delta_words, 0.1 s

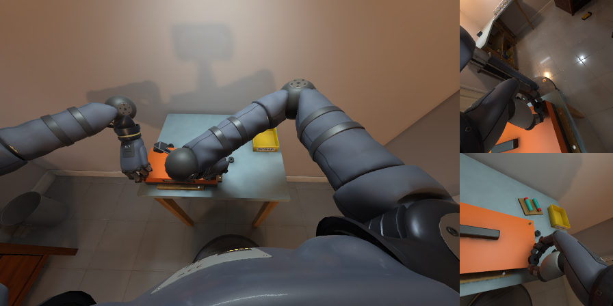R -64 480 247, -4 100 -7, 52 8 85, 21, tips 15 29 125, 24 66 125, 7 64 125, -10 40 66, -21 39 59. L -308 480 255, -1 100 8, -10 -8 99, 19, tips 15 -28 124, 24 -62 125, 6 -62 125, -10 -40 65, -21 -39 59. Base. Head -14 55. Camera 564, 0 82 57, 100 0 0

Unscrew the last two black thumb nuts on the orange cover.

R right 0 ccw 10 close 17t502515495i499491498m499489497r500500498l500500498 L right 0 ccw 10 close 16t503475491i498513495m499513494r500500497l501500498 B500500500
